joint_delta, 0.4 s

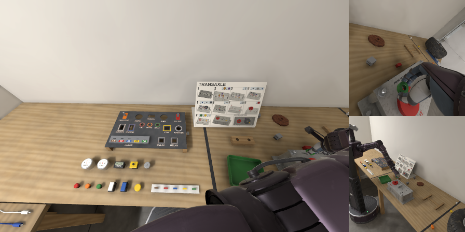R joints 6 115 -87 91 32 -16 146, 111 -686 161, 0 0 -100, -2 -100 0, 22, tips 13 20 104, 21 54 106, 6 54 105, -8 35 48, -18 35 43. Torso joints 801. Base. Head -20 50. Camera 122 -30 668, 60 -22 -77, -34 -94 0

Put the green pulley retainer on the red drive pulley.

R572518387487484535531485t501510497i499493498m499497499r499501499l500500500 B500500500
